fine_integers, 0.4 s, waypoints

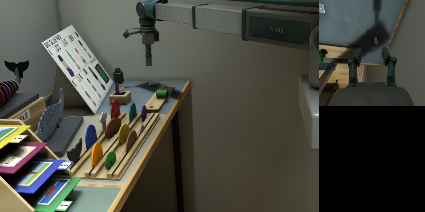R 732 -661 123, 8 -13 -99, 23 -96 14, 54. Base. Camera 259 1172 540, 22 -92 -32, -98 -21 -7
73223,-66061,12302,29812,3563,983,5415,0,0,0

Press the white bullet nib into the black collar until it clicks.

72122,-69467,5500,29358,6289,368,5415,-3,60,1
